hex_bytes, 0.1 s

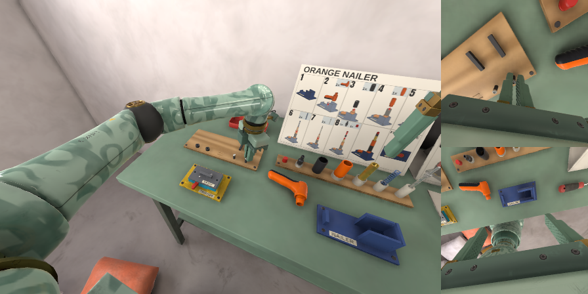R 321 170 154, 0 100 -1, 92 -1 -40, 110. L 98 410 388, -1 100 0, 35 0 -94, 8. Base. Head 24 43. Camera 449, 0 69 73, 100 0 0

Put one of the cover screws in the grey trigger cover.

8008008008008008000007D981279B7FF8007C7F1D800800800800800
